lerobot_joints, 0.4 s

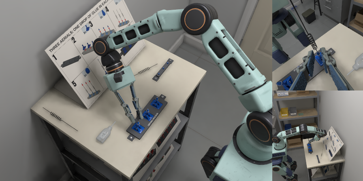R joints 22 64 40 78 -8 90 -137, 433 105 78, -69 32 -65, 44 90 -2, 20. Torso joints 390. Base. Camera 111 557 1084, 32 -45 -83, -82 -57 0
{"j1.pos": 22.2, "j2.pos": 63.7, "j3.pos": 40.5, "j4.pos": 77.5, "j5.pos": -7.8, "j6.pos": 90.0, "j7.pos": -137.3, "grip.pos": 15, "t1.pos": 389.6, "forward.pos": 0.0, "left.pos": 0.0, "turn_left.pos": 0.0}

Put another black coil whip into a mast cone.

{"j1.pos": 20.2, "j2.pos": 65.5, "j3.pos": 39.9, "j4.pos": 70.2, "j5.pos": -9.5, "j6.pos": 92.7, "j7.pos": -138.3, "grip.pos": 22, "t1.pos": 389.7, "forward.pos": 0.0, "left.pos": -0.1, "turn_left.pos": 0.0}
